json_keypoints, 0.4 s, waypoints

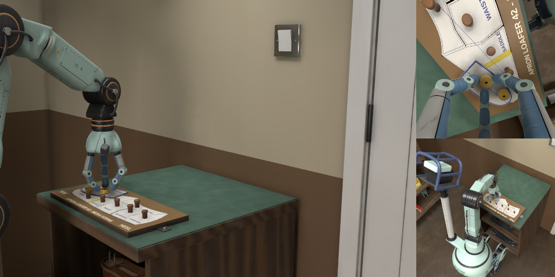R 349 84 43, 0 0 -100, -52 86 0, 28, tips 0 -23 146, 20 12 147, -19 8 145. Base. Camera -320 -1043 414, 67 72 -19, 73 -68 0
{"arm": {"points": [348.7, 83.9, 162.8, 361.2, 63.7, 42.7, 336.2, 105.1, 42.9], "thumb": [0.0, -22.7, 146.4], "index": [20.0, 11.7, 146.5], "middle": [-19.0, 8.2, 145.4]}, "base": [0.0, 0.0, 0.000]}

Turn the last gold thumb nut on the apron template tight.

{"arm": {"points": [348.3, 85.2, 159.7, 373.2, 81.7, 39.7, 323.4, 88.6, 39.7], "thumb": [0.0, -22.8, 146.4], "index": [20.3, 11.9, 146.7], "middle": [-20.5, 12.7, 146.6]}, "base": [0.0, 0.1, 0.000]}
